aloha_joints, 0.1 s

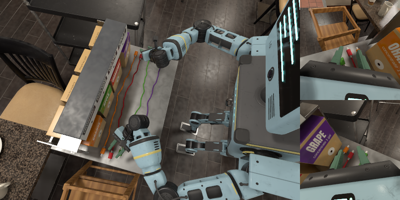R joints 91 37 -74 101 -161 108 101, 604 -303 915, 51 -60 -61, -77 -64 -2, 42. L joints 94 33 -80 94 -156 113 109, 599 300 900, 39 69 -61, 87 -50 -1, 42. Torso joints 413. Base. Camera 498 291 1717, 0 -34 -94, -97 -24 9
[1.645, 0.572, -1.396, 1.637, -2.726, 1.969, 1.905, 0.38, 1.581, 0.652, -1.292, 1.765, -2.809, 1.881, 1.756, 0.38, 0.413, 0.000, 0.000, 0.000]

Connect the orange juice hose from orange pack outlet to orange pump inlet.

[1.646, 0.573, -1.394, 1.642, -2.725, 1.971, 1.904, 0.38, 1.641, 0.577, -1.362, 1.630, -2.746, 1.940, 1.870, 0.38, 0.413, 0.000, 0.000, 0.000]
